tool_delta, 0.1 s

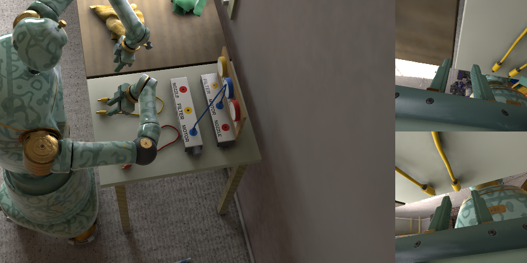R -198 1596 934, -67 74 -4, 6 1 -100, 35. L -185 1562 1117, -41 91 -5, 15 1 -99, 35. Base. Camera 1652, 8 88 47, 100 -9 0

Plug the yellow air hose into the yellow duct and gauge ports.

R499498504 B500500500
